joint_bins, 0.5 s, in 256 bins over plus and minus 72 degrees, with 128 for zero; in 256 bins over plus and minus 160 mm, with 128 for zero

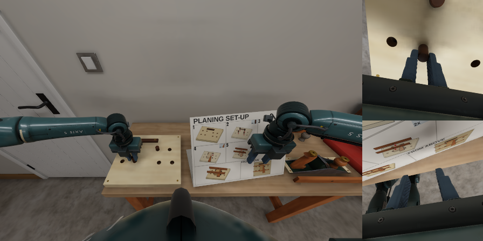R joints 97 71 -105 127 -94 82 -123, 353 -281 153, 1 0 -100, -1 -100 0, 45. L joints 87 50 -110 109 -99 71 -118, 415 220 65, 0 1 -100, 1 -100 -1, 17. Torso joints 479. Base. Head 0 41. Camera 114 0 555, 75 0 -66, 0 -100 0

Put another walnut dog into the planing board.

128 128 128 128 128 128 128 105 125 127 127 126 126 126 128 0 128 128 128 128 128 128
